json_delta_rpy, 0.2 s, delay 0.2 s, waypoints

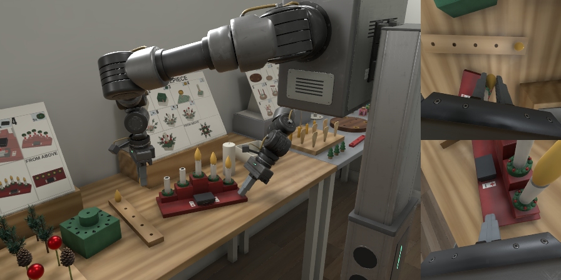R 326 55 812, 29 55 -78, 88 -48 0, 0. L 539 316 890, 1 0 -100, 92 -39 1, 21. Base. Camera -339 942 1432, 63 -69 -36, -74 -67 -2

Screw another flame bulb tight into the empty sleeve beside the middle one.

{"right": {"position": {"x": 0.1, "y": -0.8, "z": -4.1}, "rotation": {"roll": -0.4, "pitch": 0.1, "yaw": 0.0}}, "left": {"position": {"x": -31.5, "y": -69.6, "z": 49.8}, "rotation": {"roll": 0.0, "pitch": 0.7, "yaw": 46.5}, "grip": 0.00}}
